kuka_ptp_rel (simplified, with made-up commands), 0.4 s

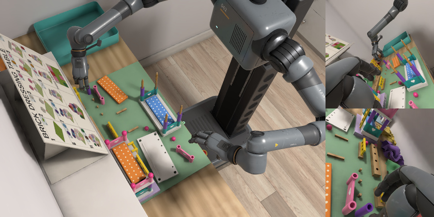R joints 44 44 -38 64 89 -62 -54, 662 -260 102, 0 0 -100, 45 89 0, 34, tips 17 22 124, 26 72 125, 6 72 125, -13 40 67. L joints -26 60 26 126 115 -69 -58, 396 308 247, 13 -32 -94, -36 87 -34, 96, tips 17 13 122, 29 -106 123, 6 -107 125, -18 -107 121. Torso joints 709. Base. Camera 860 647 1415, -29 -41 -86, -87 49 6

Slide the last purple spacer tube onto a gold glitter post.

R: PTP_REL {A1 -0.79, A2 -2.43, A3 -0.38, A4 -3.26, A5 -0.49, A6 1.77, A7 -2.59}
R: GRIP(33.7)
